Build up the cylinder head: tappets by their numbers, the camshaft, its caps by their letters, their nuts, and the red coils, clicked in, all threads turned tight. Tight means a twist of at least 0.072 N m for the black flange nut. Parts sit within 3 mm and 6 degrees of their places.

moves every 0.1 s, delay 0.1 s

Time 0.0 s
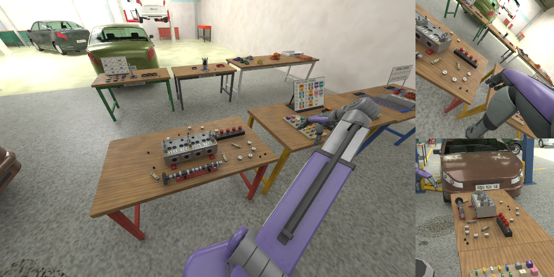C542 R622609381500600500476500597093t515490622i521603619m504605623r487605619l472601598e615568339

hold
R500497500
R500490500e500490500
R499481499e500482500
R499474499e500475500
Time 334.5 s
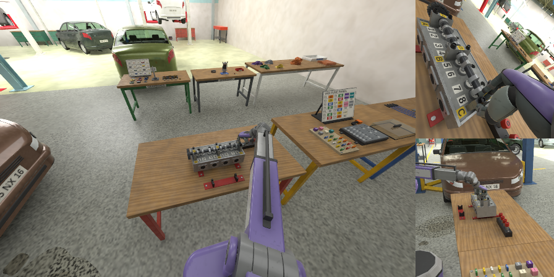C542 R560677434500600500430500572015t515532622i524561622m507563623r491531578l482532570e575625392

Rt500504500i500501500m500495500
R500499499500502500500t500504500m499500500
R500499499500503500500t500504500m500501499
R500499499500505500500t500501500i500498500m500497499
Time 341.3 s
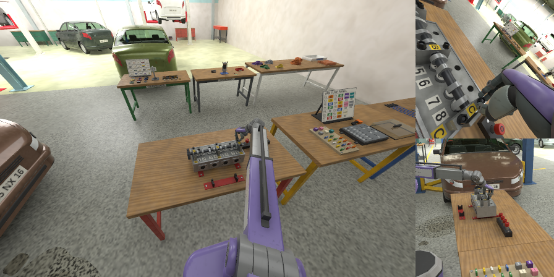C542 R557676447500600500444500583008t515536622i524558622m507560623r491532579l482532570e569625401

R500499499500523500500t503523488i498490497m499485493l501499496
R500499499500525500500t503525488i498489497m499484493r500499496
R500499499500525500500t503525488i498489496m499483492r500499496l501499496
R500498499500525500500r500499496l501500496
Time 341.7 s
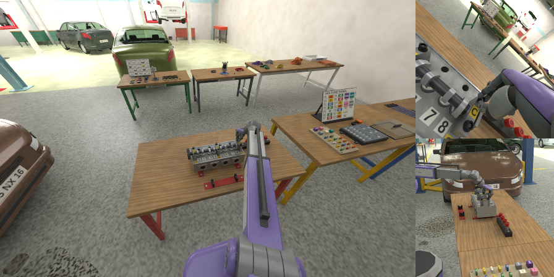C542 R557677447500600500471500596003t514539621i524556622m507558623r491531575l483531566e564625397

R500498499500525500500t504522490i498492497m498486494r500499496
R500499499500526500500t505518492i498494498m497488495r500499496l501500496
R500499499500525500500t506515494i498497499m497489495r500499496l501500496
R501498499500525500500t507516493i498496499m498486494r500499496
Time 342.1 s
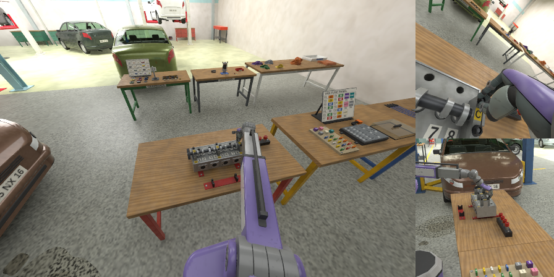C542 R557677447499600500509500600003t511539621i524555621m507559624r492529570l483531560e555625394

R501498500500525500500t508515494m499488495r500499496l500500497
R501499500500526500500t509513495i499497499m499489495r500500496
R501499499500525500500t510511496i499498499m499490495r500500496
R501499499500520500500t510508498i499499500m499492497r500500496
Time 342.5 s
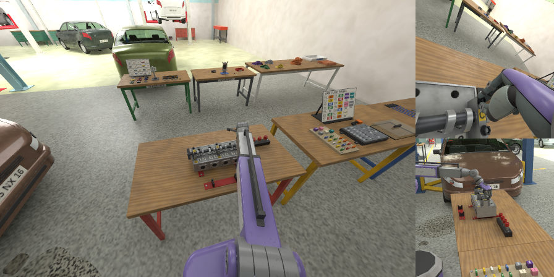C542 R557676447499600500538500592004t511538621i524557622m506558623r492529567l483531557e548625394

R499499499500513500500m500495498
R499499500500509500500t509513495i498491498r500501498l501500501
R499499500500508500500t509521490i497486496m500494498l501500502
R499499500500509500500t509519492i497490497m500496498l501500501
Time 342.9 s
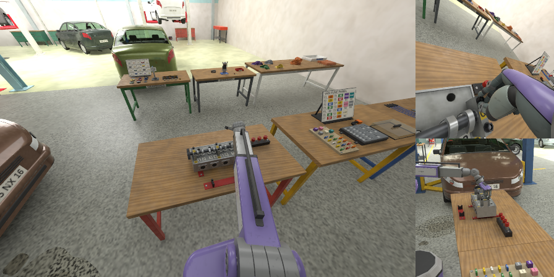C542 R557676447500600500556500583002t513538622i524558622m506553621r492529565l483531557e543625396

R499499500500509500500t509515494i498493498m500498499r500500498
R499499500500508500500t509511496i498494499m500500499
R500499500500508500500t508508497i499496499m500501500
R500499500500508500500t507507498m500501501l500500501
